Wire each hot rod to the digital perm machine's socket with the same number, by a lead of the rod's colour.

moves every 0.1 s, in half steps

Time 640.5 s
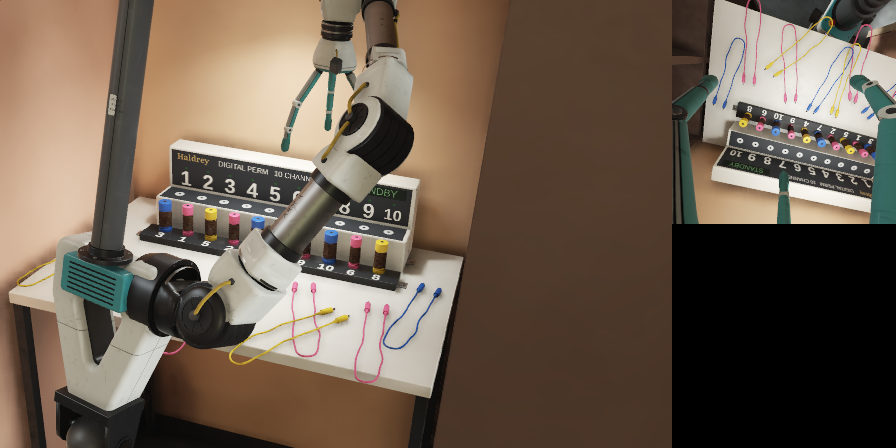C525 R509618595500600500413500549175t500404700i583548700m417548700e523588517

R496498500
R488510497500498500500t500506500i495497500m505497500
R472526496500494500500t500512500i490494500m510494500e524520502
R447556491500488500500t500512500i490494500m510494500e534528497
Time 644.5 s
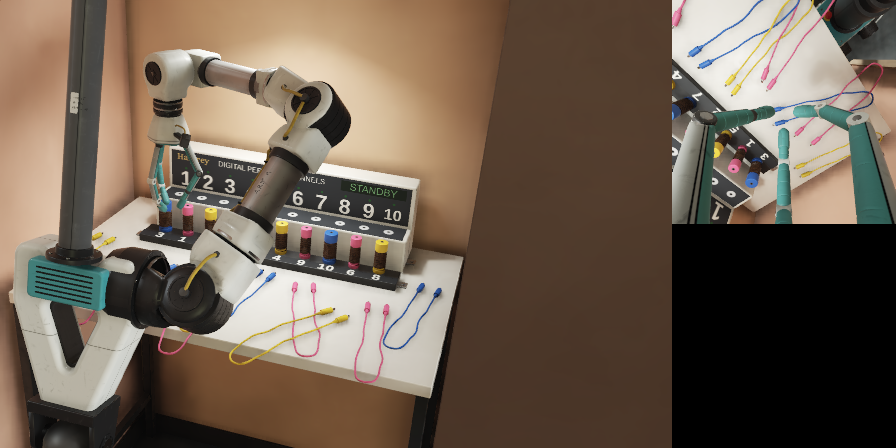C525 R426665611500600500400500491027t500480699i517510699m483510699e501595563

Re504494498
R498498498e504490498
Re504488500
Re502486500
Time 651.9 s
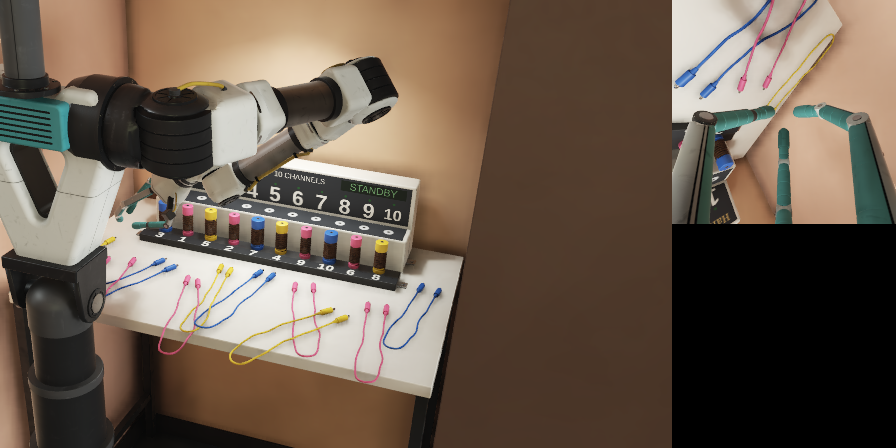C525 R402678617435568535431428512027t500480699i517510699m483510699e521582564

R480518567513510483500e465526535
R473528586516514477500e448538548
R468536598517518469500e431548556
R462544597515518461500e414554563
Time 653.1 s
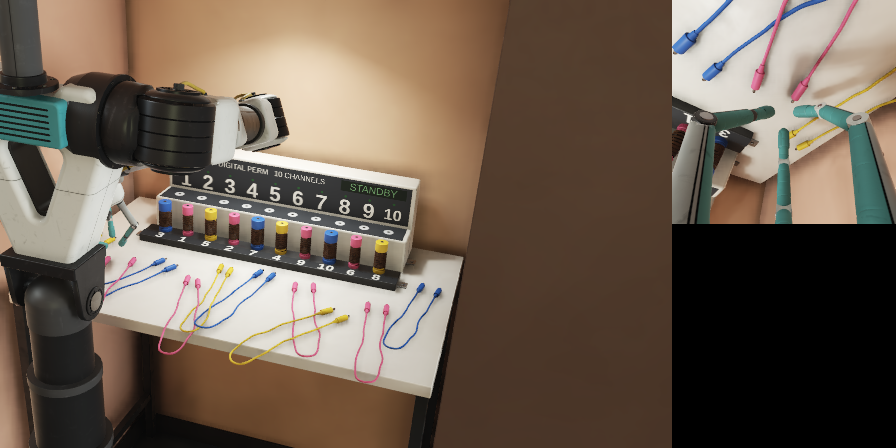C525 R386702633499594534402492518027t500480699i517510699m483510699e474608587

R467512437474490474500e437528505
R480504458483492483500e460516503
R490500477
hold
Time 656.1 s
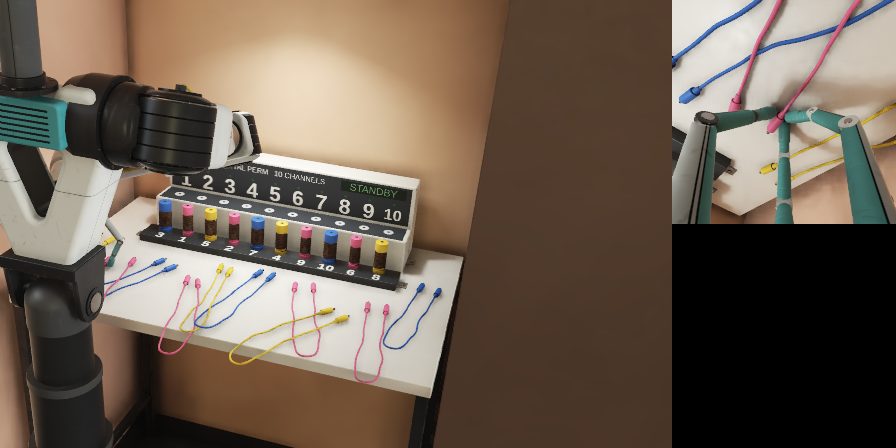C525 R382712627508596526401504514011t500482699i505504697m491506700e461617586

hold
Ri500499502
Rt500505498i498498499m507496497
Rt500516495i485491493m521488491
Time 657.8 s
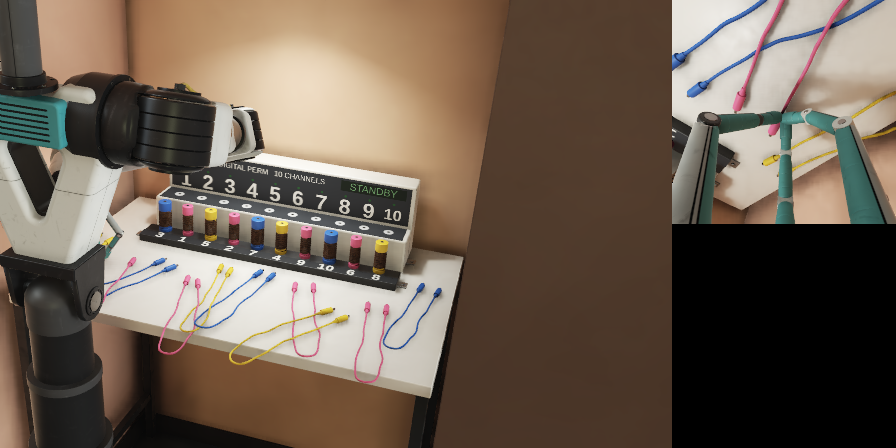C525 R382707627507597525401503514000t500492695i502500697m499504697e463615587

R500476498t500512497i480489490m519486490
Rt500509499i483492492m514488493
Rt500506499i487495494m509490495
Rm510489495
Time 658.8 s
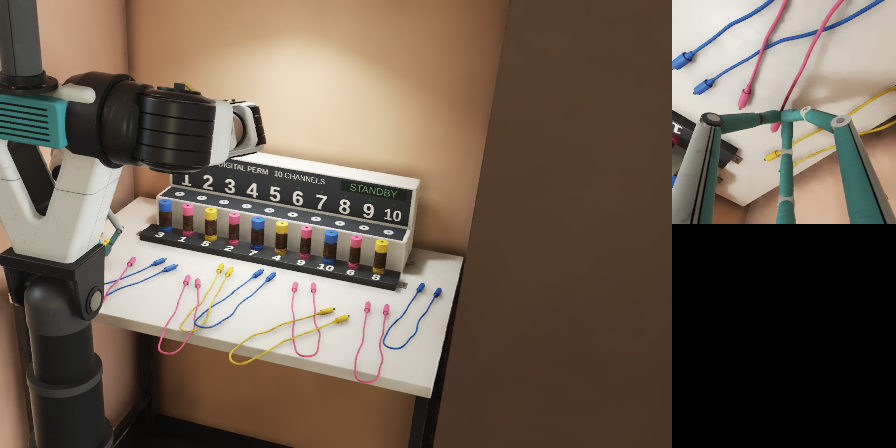C525 R383705627507597525401503514000t500490697i504498698m500505697e464613588

hold
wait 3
R496508498
R496516498
R498526498
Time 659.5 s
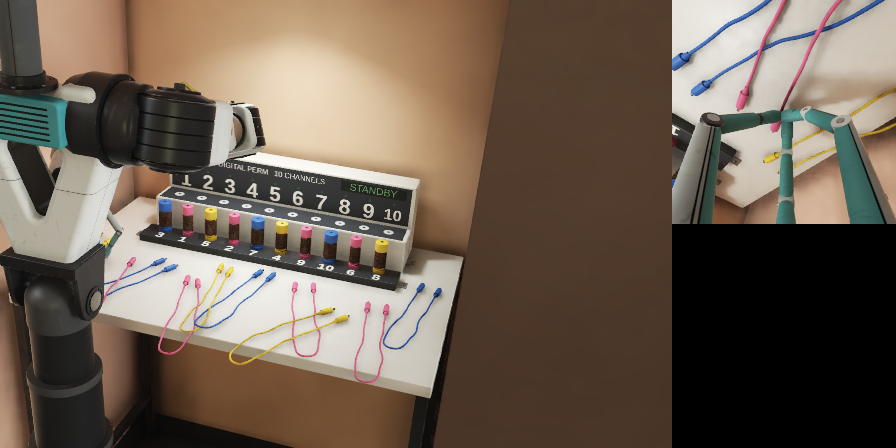C525 R382707627507597525401503514000t500490697i504498698m500505697e463613587

R498526500t500508497
R498518500t500502499i493500496m503494497
R498508500t500490502i509509500m487503501
Rt500482502i520515501m477509502
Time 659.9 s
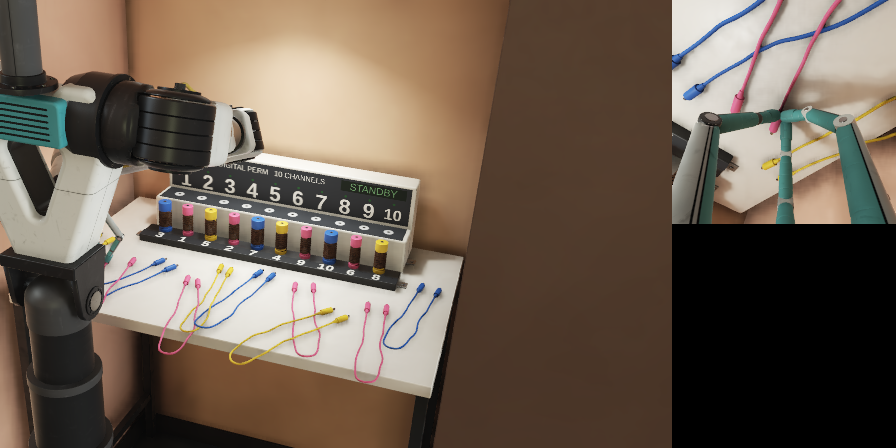C525 R382710627507597525401503514009t500485698i507503697m493506698e463616587

Rt500482502i521516503m479509502
hold
hold
hold
Rm499500500
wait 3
R498496498
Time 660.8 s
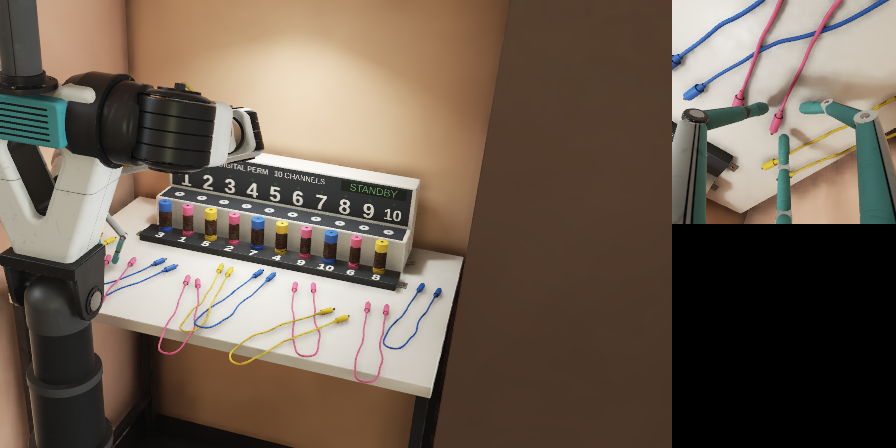C525 R382710627507597525401503514045t500471699i525515700m475514699e463616587

R498488498
R498476498
R498468498
R498466498t500502500i498498500m502499500
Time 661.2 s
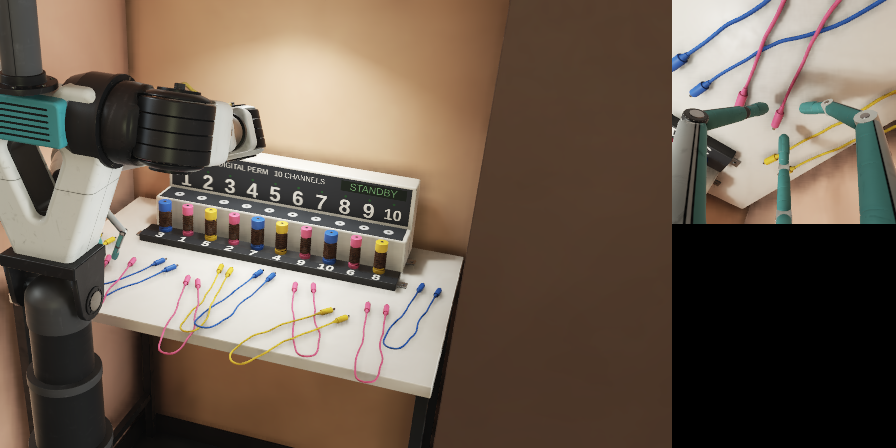C525 R382707627507597525401503514045t500471699i525515700m475514699e464614587

R498476500t500508500i496497500m504498500
Rt500504500i496497500
Rt500504500i495498500m504498500
R496498498t500503500i496498500m504498500
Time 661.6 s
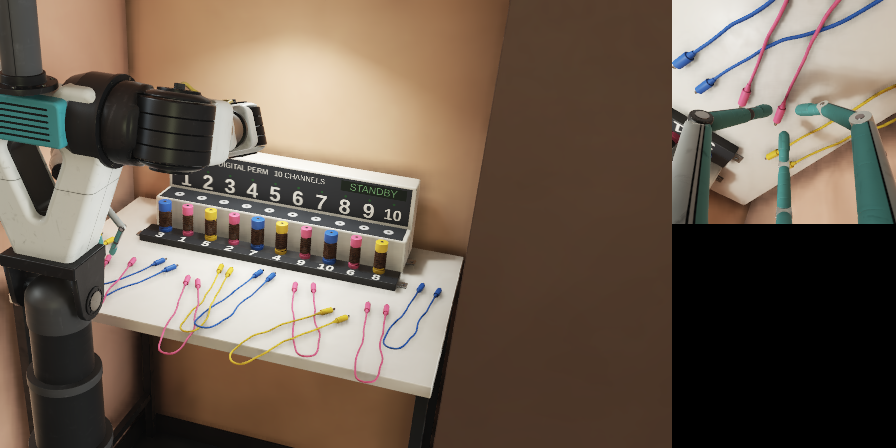C525 R383705627507597525401503514033t500477699i520511700m480512699e464613587

Rt500503500i496498499m503498499
Rt500512497i485491495m515491495
Rt500502499i496498499m504498499
Rt500511497i486492496m514492496
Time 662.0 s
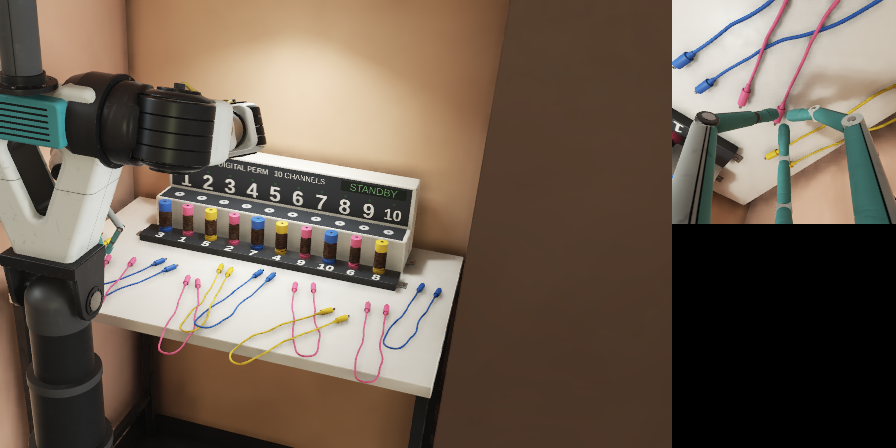C525 R382705627507597525401503514014t500485697i510506697m489506697e464613587

Rt500494502i508505503m493504503
hold
hold
hold
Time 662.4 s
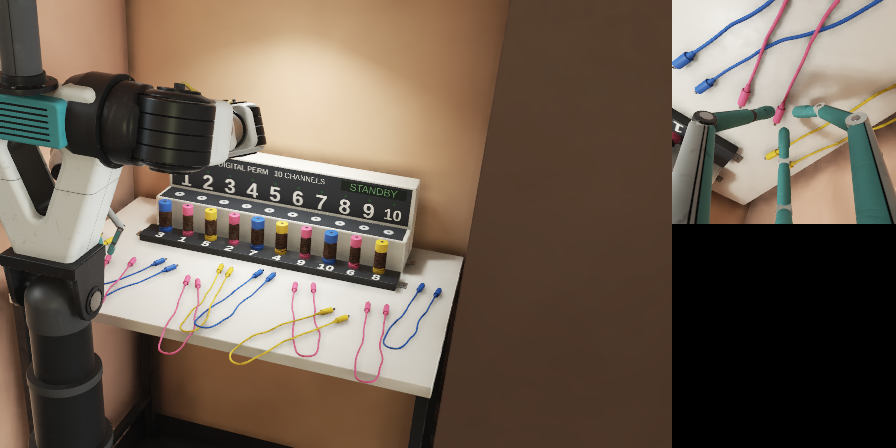C525 R382705627507597525401503514026t500480699i517510699m484509699e464613587

R500504502500490500500
R504512504500480500500
R507524509500472500500
R507534509500470500500
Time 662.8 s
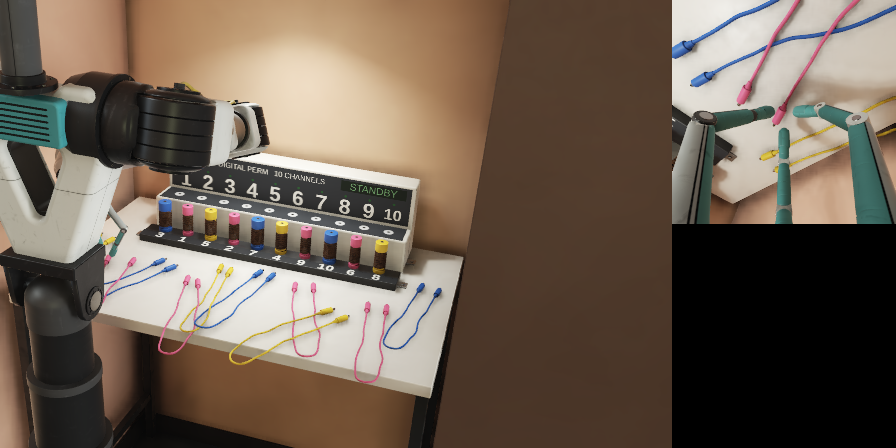C525 R383706628505597525400503505026t500480699i517510699m483510699e465613587

R503542506500478500500
R500542502
R498534500
R498526498t500502500i499500501m502499500e496508498
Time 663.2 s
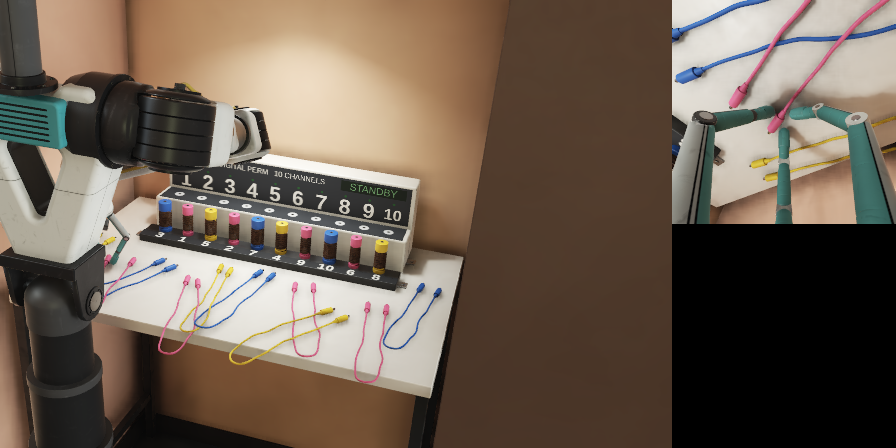C525 R383712628502597526400503495023t500480699i512507696m484510699e466615586

Rt500504500i501501503m504498500
hold
Ri503500503m504498500
Rt500503501i503500503m504498500
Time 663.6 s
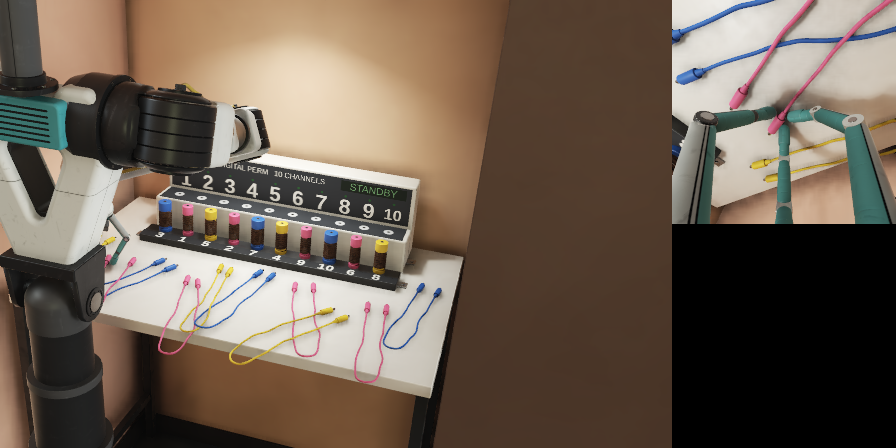C525 R383712628502597526400504495016t500482699i509507696m488507699e465615587

Rm504497500
Ri502500503m504497500
Rt500504500i502499503m504497500
Rt500499500i501499503m499500500
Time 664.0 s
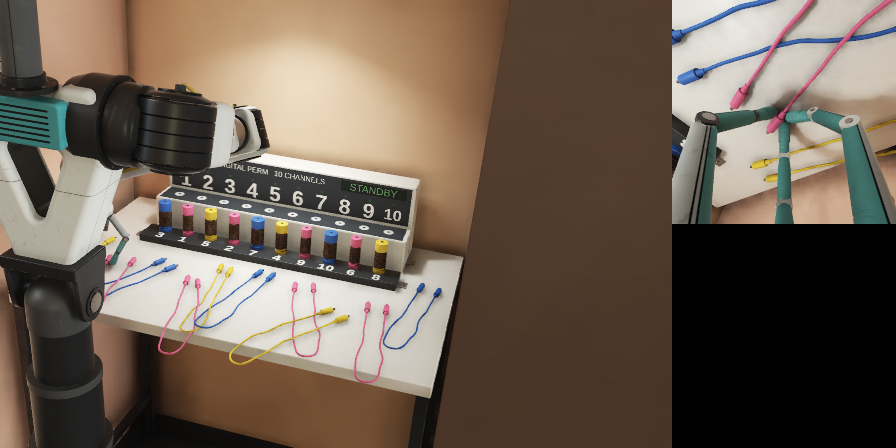C525 R383712628503597526400504496011t500483699i506505697m492506700e465615587

Ri501499502
Ri501499502
R500518502t500498501i501499503
Rt500508498i493495498m513492495
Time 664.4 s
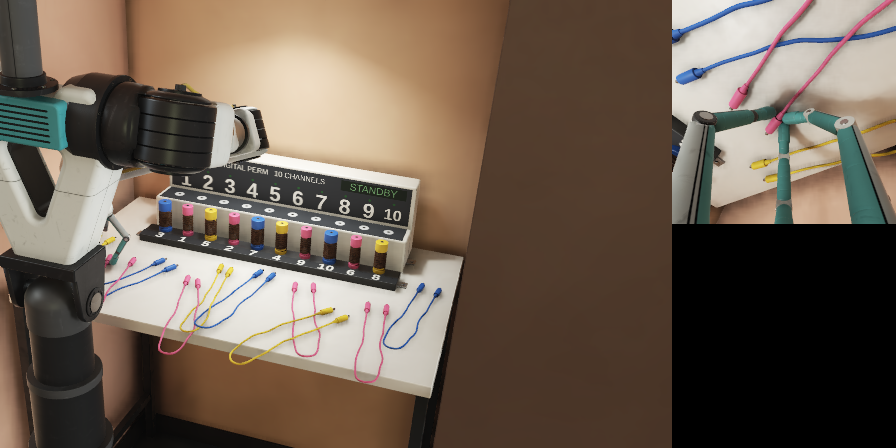C525 R383713628503597526400504496010t500482698i503503697m490506700e465615587

Rt500519494i481488490m527484487
Rt500528489i471483482m536479479
hold
Rm533481481
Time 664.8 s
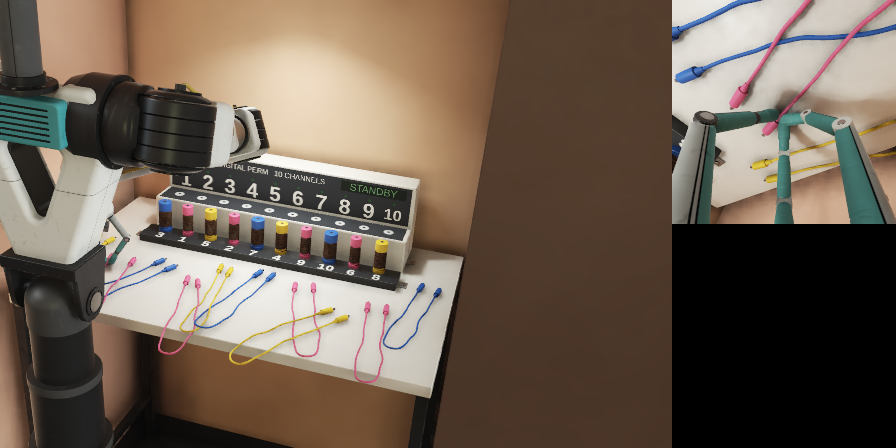C525 R383713629503596526400504496000t500487696i500500696m497502696e465615587

Ri474485484m530482483
R498512496
R498506496
R498494496
R498476496
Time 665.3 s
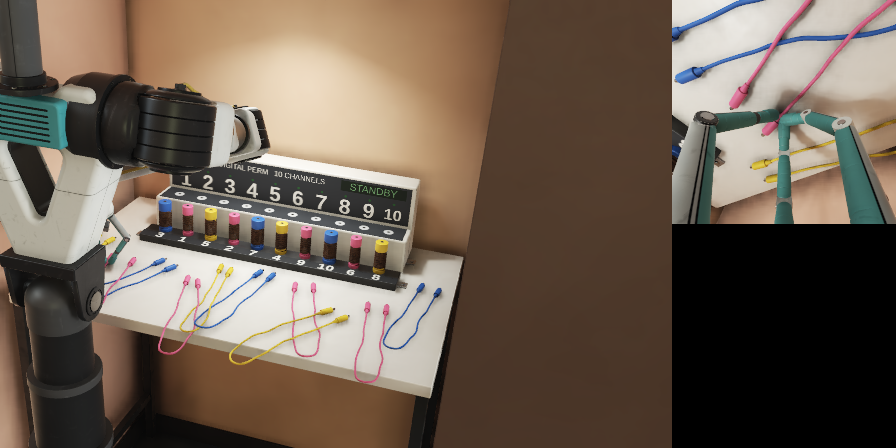C525 R383713629502597526400504495000t500487696i500500696m497502696e465615587

R498458498
R498452498t500514496i480489490m522487489
R498460498t500512497i482490490m521487489
R500474498i481490490
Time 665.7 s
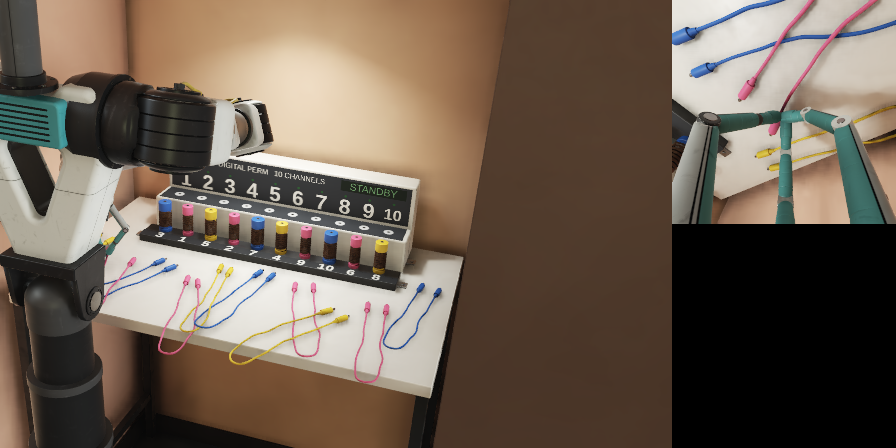C525 R383707629502597526400503496000t500491695i503499697m499504697e467612587

Rt500506500i487496495m511490495
Rt500506499i486496494
Rm511490495
Rt500508498i484495493m512489494
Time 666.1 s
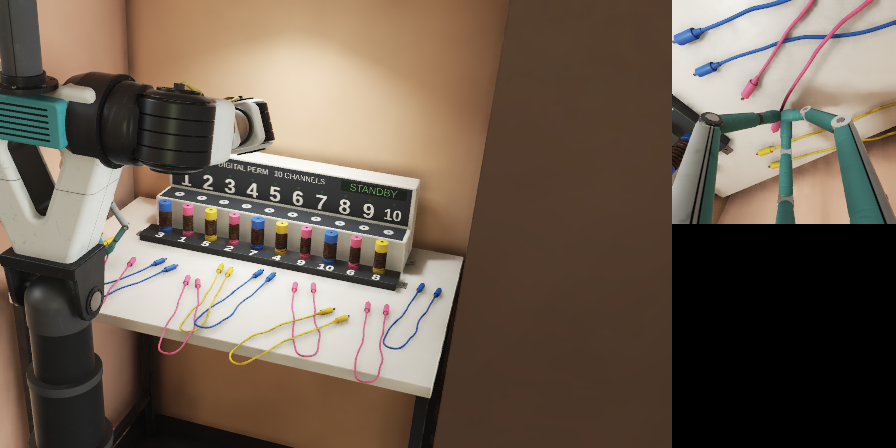C525 R384705629502597526400503496000t500490697i504498698m499504698e468611588

hold
R496504498
R496514498m513489494
R496524498
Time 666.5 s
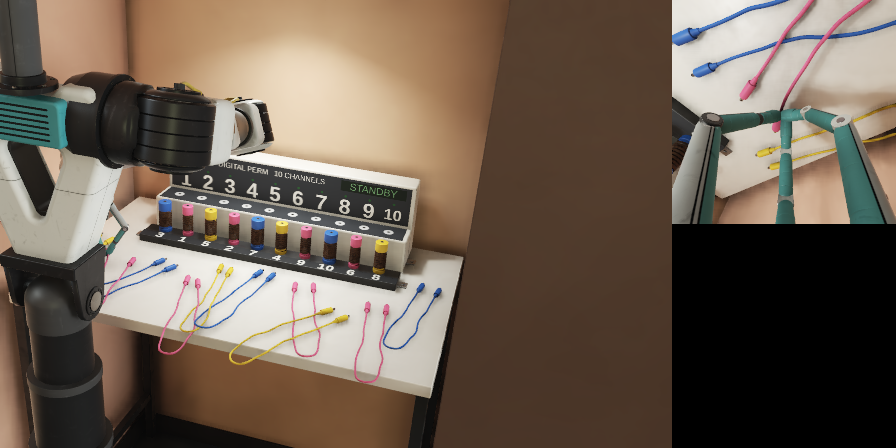C525 R383707628502597526400503496000t500490697i504498698m499504698e467611587

R498528500
R498522500t500506498i487497494m509491494
Rt500496500i500505498m496499498
Rt500485502i515513501m481507501
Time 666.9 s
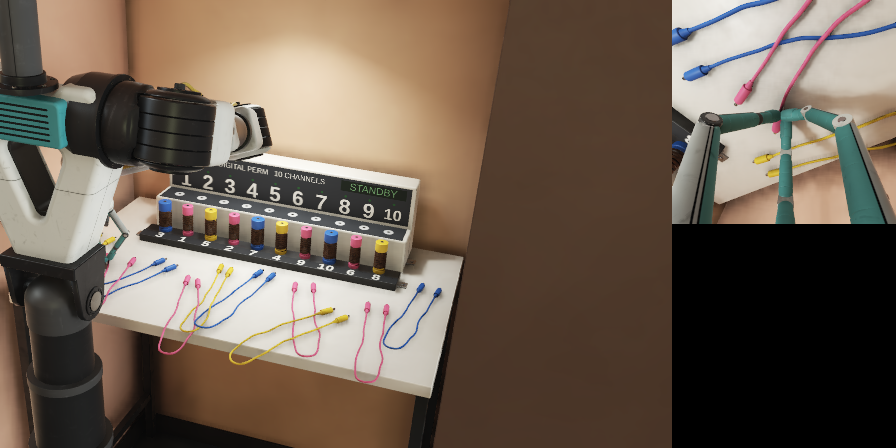C525 R383710629502597526400503496002t500488697i505499696m497505697e467614587

Rt500482502i520516502m476510502
R498500498
hold
hold
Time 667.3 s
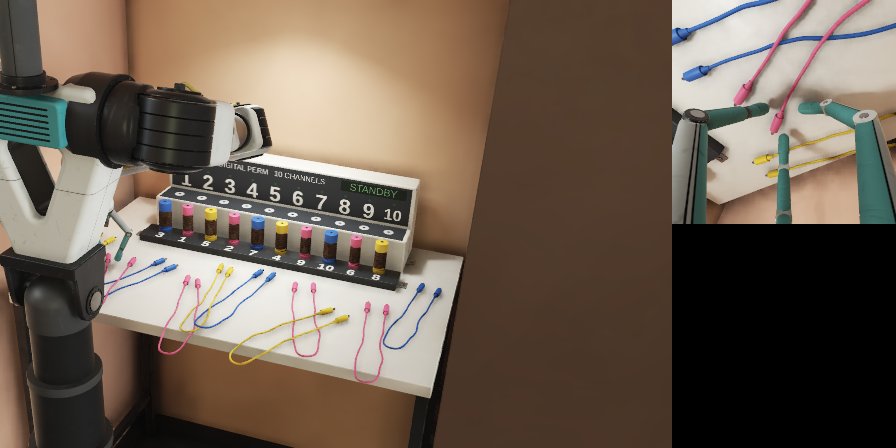C525 R383710629502597526400503496044t500472699i525514699m475514699e467614587

Ri501501500
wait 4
R498492500
R498482500
R498472500
R498466498
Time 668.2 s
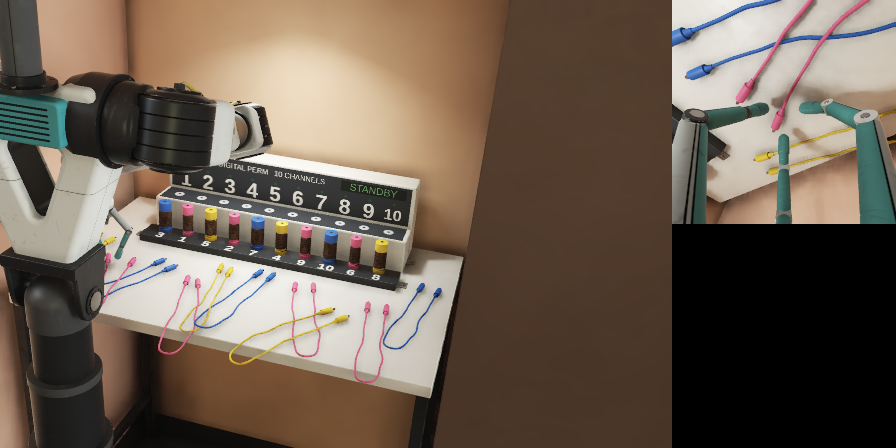C525 R383708629502597526400503496045t500472699i525514699m475514699e467613587

R498470498t500504500i496498500m504498500
hold
Rt500504500i496498500m504498500
Rt500504500i496498500m504498500
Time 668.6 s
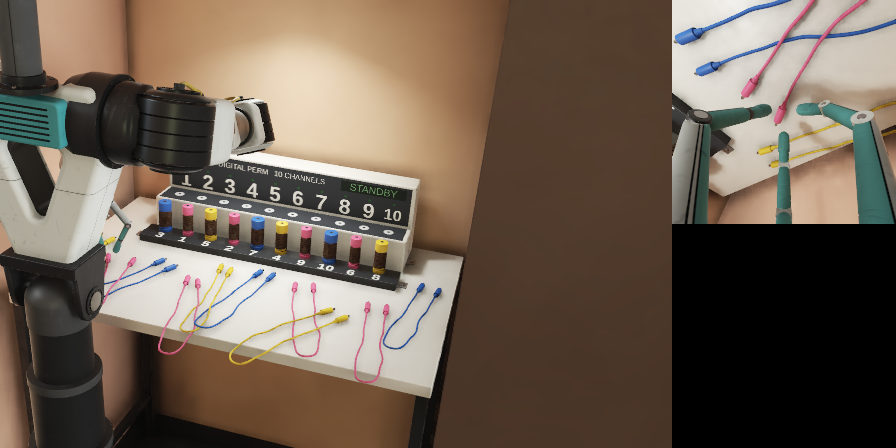C525 R384705629502597526400503496036t500476699i521512699m479512699e468611587

R496498498i496498500m504498500
Ri497498499m503498499
Rt500511497i486492495m515492495
Rt500502499i497498499m504498499
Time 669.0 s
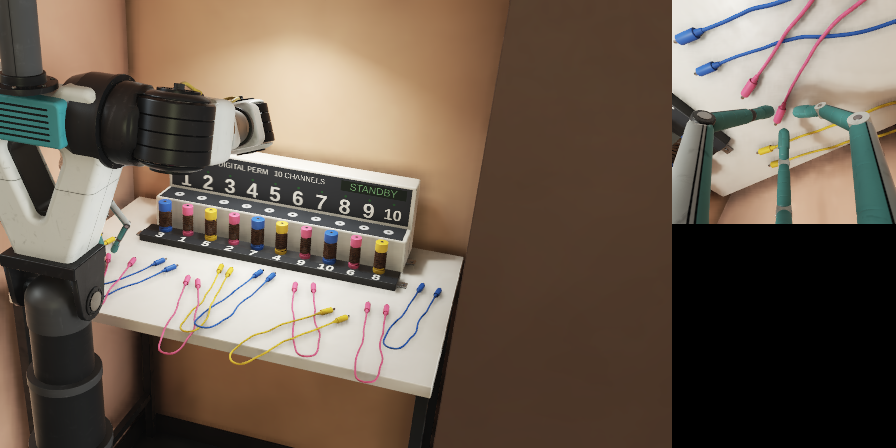C525 R383705628502597526400503496022t500482698i514508698m486508698e468611588

Rt500511496i486492495m514492495
Rt500495502i507504503m492504503
hold
hold
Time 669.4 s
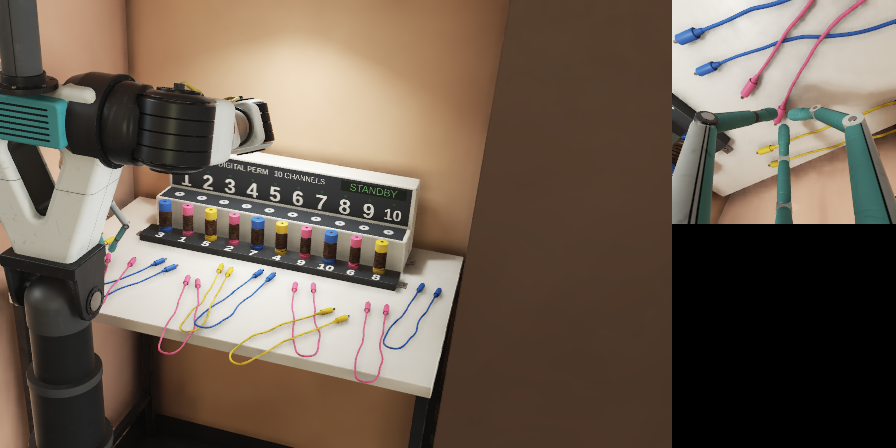C525 R383705628502597526400503496020t500482699i514508698m486508698e468611588

Rt500498501
hold
hold
R500504502500490500500
R501512506500480500500e508494501
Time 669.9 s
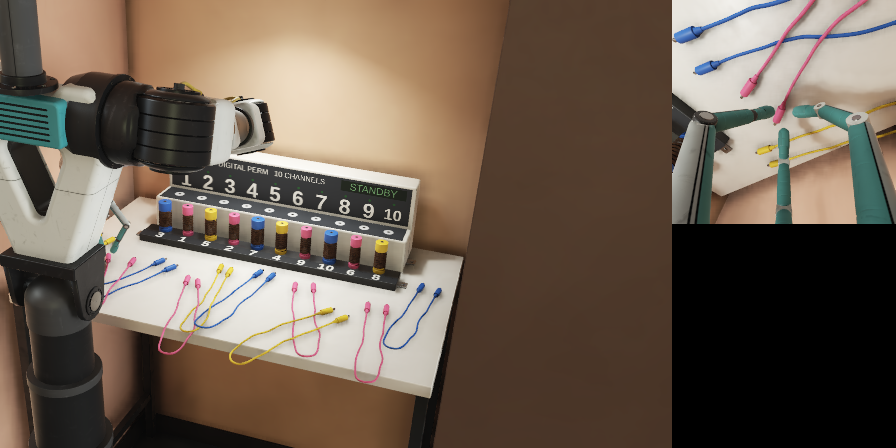C525 R383705629501597526400503493026t500480699i517510699m483510699e468611588

R503524508500474500500e506498501
R501534508500474500500
R499540506502480500500
R500542502
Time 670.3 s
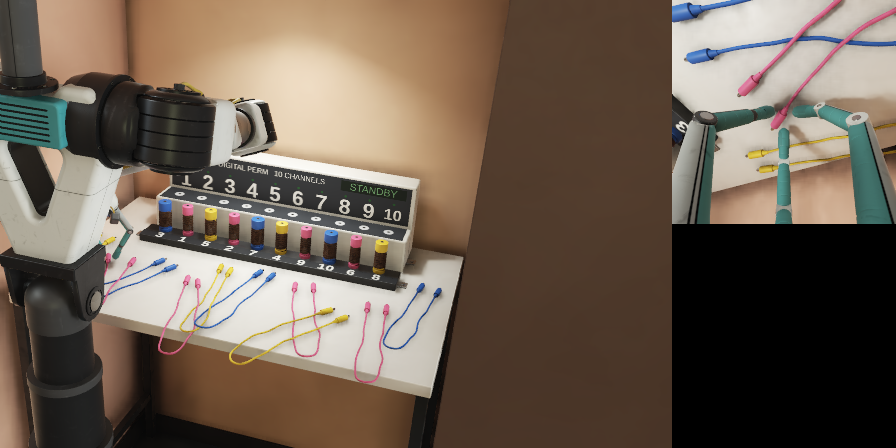C525 R384711630498597526402503480026t500480699i517510699m483510699e469611587

R498534500
R500526500t500503500i500500501m502499500
Rt500505500i501500503m504498500
hold
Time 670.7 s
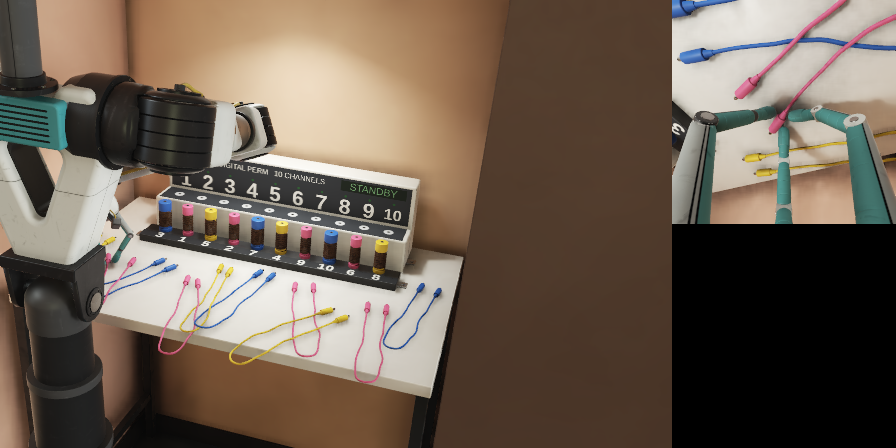C525 R384712630498596527402503479018t500482699i509507696m486508699e469613587

Rt500504500i503500503m504498500
R496520500498500500500t500504500i502499503m504498500
Rm504498500
R496518500i502499503m504498500
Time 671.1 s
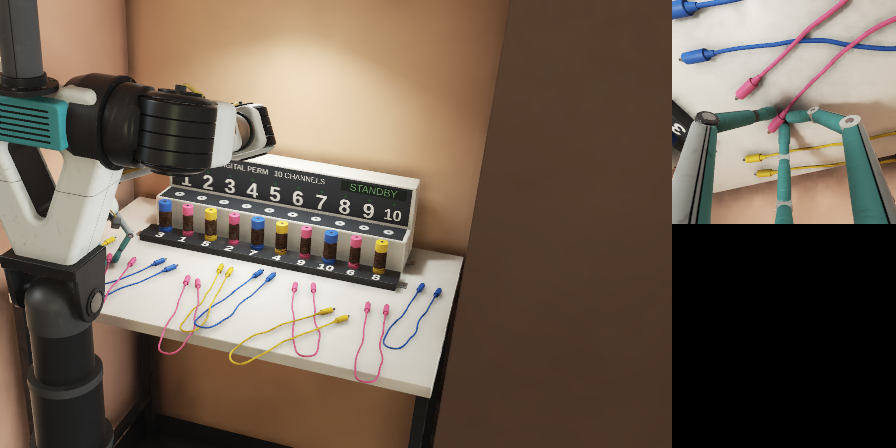C525 R384712630498596527402504479013t500483699i507506697m490506699e468613587

Ri501499503m500499500
Rm499500500
Rt500499500i505501502
Rt500510497i493494497m514492494
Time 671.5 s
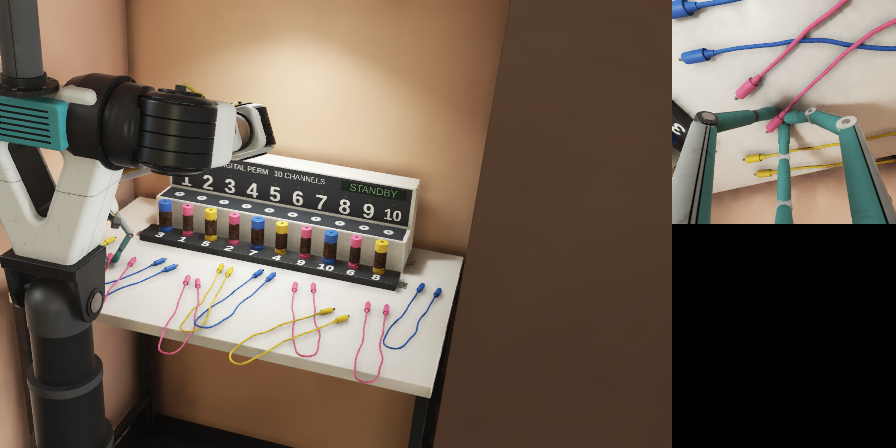C525 R384713630498596526402504479011t500482699i504504697m490506699e468613587

Rt500521493i480487490m528484487
Rt500530488i470481482m535479480
Ri471482483
Rm532481481
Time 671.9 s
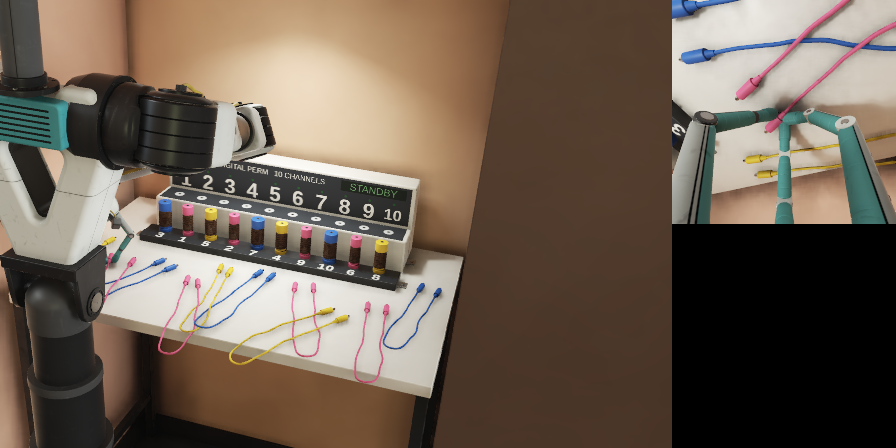C525 R384713630499596527402505479004t500485697i503502696m495504697e468613587

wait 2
R494506497
R494496497
R494478497
R496458498
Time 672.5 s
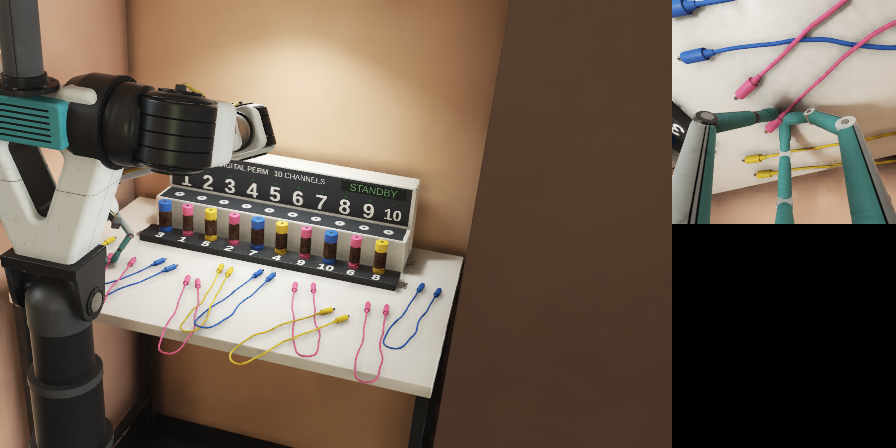C525 R384713630498597526402504478004t500485697i503503696m495504697e468613587

R498450498t500523492i475484486m528482484
R500458498t500518495i482488491m521486489
R498476498
Rt500518494
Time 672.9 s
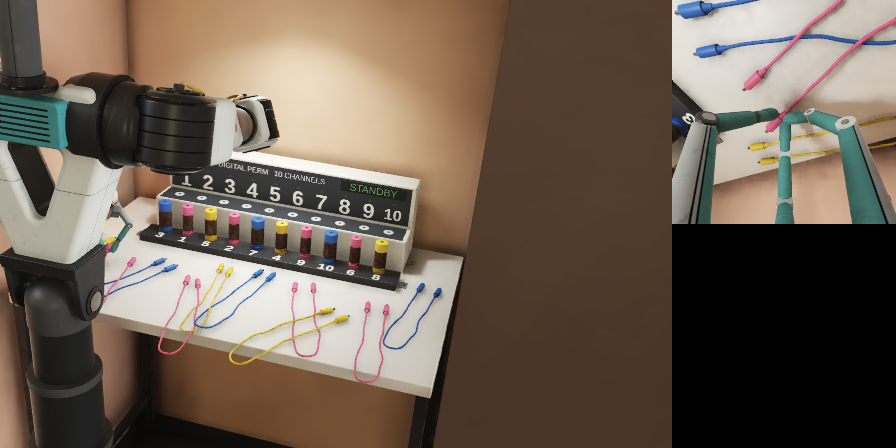C525 R384706630498597526402503478004t500485698i503503697m495504698e470609588

hold
R498498498
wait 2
R498484498506518503500
R496464496511538507500e506500499
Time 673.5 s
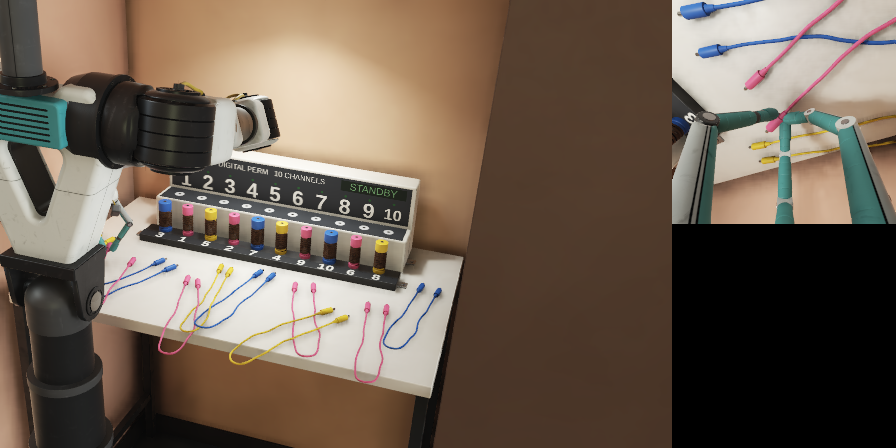C525 R384705630498596526402503480004t500485698i503503697m495504698e470609588

R495436494521570516500e506506497
R495412494530594523500e504516494
R496402496539612533500t500520493i479487489m523485488e499530492
R502402500545618540500t500523491i476485487m527483485e493542489
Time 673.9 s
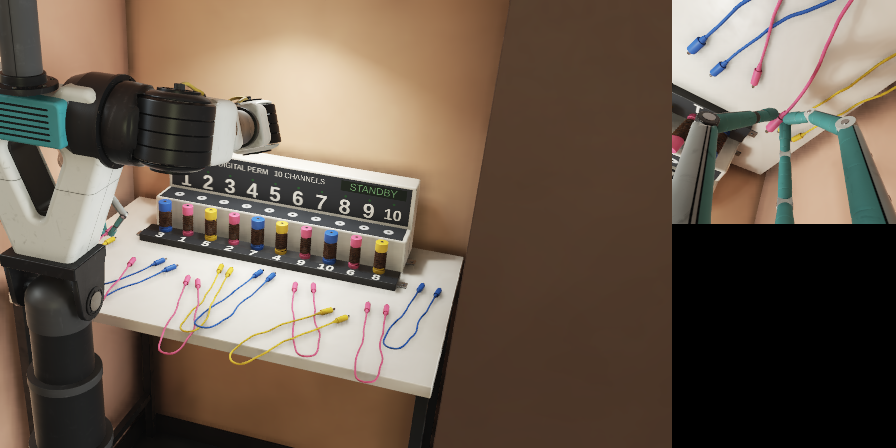C525 R384694631502593538402494519004t500485698i503503697m495505698e471611587

R509412513548618548500t500526489i473483484m530481482e493554483
R516424523550614554500t500527489i471482483m532480481e492562479
R525440538553610563500e496570472
R532454551554604567500e501576466
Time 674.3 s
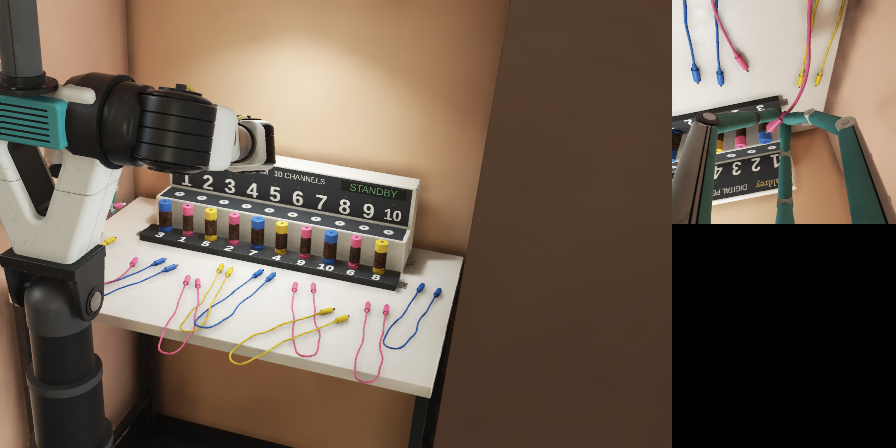C525 R386679634510581558441458569004t500486697i503503697m496505698e470621584

R543470566558598573500e507578460
R550480577560594577500e510580455
R555490583563588582500e512578451
R557494587565582586500e508576449
